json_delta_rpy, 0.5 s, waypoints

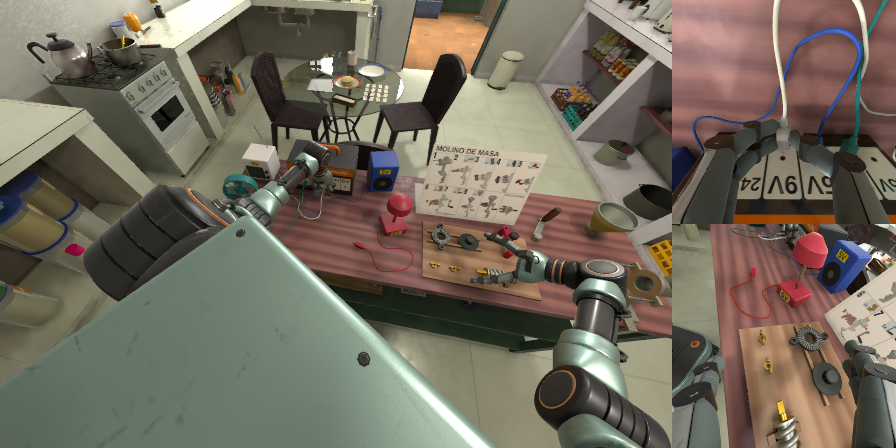R 626 -79 146, 0 77 -64, 92 25 30, 126, tips 0 -75 146, 12 74 147, -12 74 147. L 530 521 74, 19 14 -97, -52 85 2, 9, tips 0 12 145, 12 -14 147, -12 -13 147. Base. Camera 107 50 772, 40 38 -83, 68 -73 0

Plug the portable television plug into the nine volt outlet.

{"right": {"position": {"x": -0.6, "y": 0.1, "z": 0.3}}, "left": {"position": {"x": 9.1, "y": 6.1, "z": -6.1}, "rotation": {"roll": -1.9, "pitch": 1.0, "yaw": -0.1}, "grip": 0.00, "thumb": {"thumb_x": 0.0, "thumb_y": -22.0, "thumb_z": -11.0}, "index": {"index_x": 0.0, "index_y": 19.0, "index_z": -8.0}, "middle": {"middle_x": 0.0, "middle_y": 19.0, "middle_z": -8.0}}, "base": {"forward": 0.2, "left": 0.1, "turn_left": 0.0}}
